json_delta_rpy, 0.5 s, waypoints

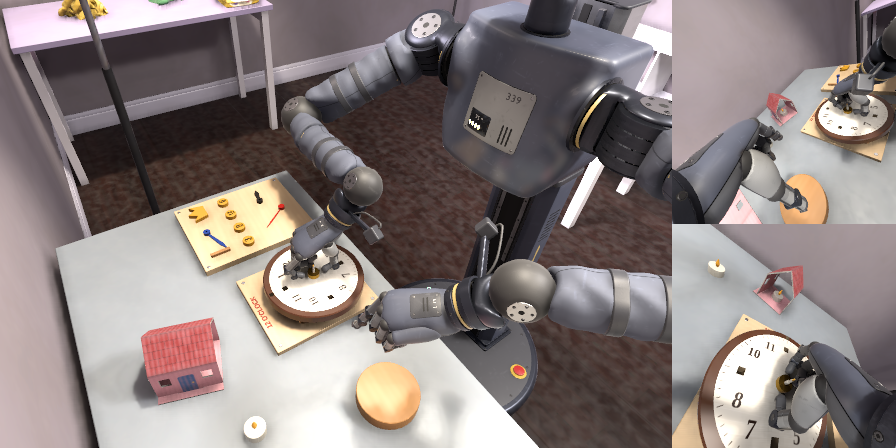R 473 -83 31, 0 0 -100, 96 -27 0, 21, tips 17 22 106, 17 72 108, 7 43 74, -10 40 66, -21 39 59. L 487 162 155, -2 -27 -96, -79 59 -16, 64, tips 15 7 124, 15 -99 126, 6 -44 74, -10 -40 66, -22 -39 59. Base. Camera 787 428 726, -43 -60 -68, -82 57 1

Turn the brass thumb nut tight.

{"right": {"position": {"x": 0.9, "y": 0.7, "z": 2.5}, "rotation": {"roll": 0.2, "pitch": 0.1, "yaw": 58.4}, "grip": 0.22, "thumb": {"thumb_x": 0.2, "thumb_y": -0.5, "thumb_z": 0.7}, "index": {"index_x": 0.0, "index_y": -0.8, "index_z": 0.0}, "middle": {"middle_x": 0.0, "middle_y": 0.0, "middle_z": 0.1}, "ring": {"ring_x": 0.0, "ring_y": 0.1, "ring_z": 0.2}, "little": {"little_x": -0.1, "little_y": 0.1, "little_z": 0.5}}, "left": {"position": {"x": -0.1, "y": -0.6, "z": 0.2}, "thumb": {"thumb_x": -0.1, "thumb_y": 0.2, "thumb_z": 0.4}, "index": {"index_x": -0.1, "index_y": -2.2, "index_z": -0.7}, "middle": {"middle_x": 0.0, "middle_y": 0.0, "middle_z": -0.1}, "ring": {"ring_x": -0.1, "ring_y": 0.0, "ring_z": -0.1}, "little": {"little_x": 0.2, "little_y": -0.1, "little_z": 0.0}}}
